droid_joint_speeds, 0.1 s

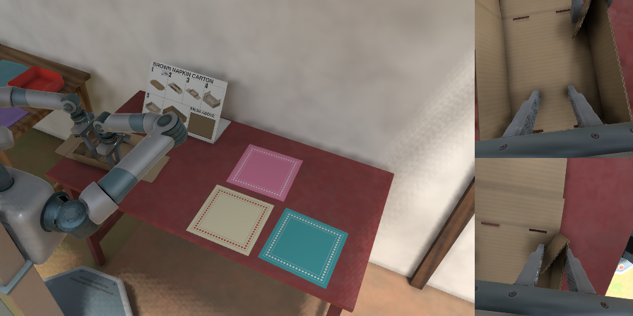R joints 109 25 -110 118 -79 73 -1, 494 -74 833, 0 0 -100, -100 1 0, 38. L joints 97 36 -101 106 102 -63 -24, 581 72 818, 0 -34 -94, -100 1 0, 55. Torso joints 547. Base. Camera -519 -985 2158, 67 23 -70, 34 -94 2

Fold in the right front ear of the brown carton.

[0.00, -0.03, 0.01, -0.03, 0.01, 0.01, 0.00, 0.70, 0.00, 0.00, 0.00, 0.00, 0.00, 0.00, 0.00, 0.57, 0.000, 0.000, 0.000, 0.00]
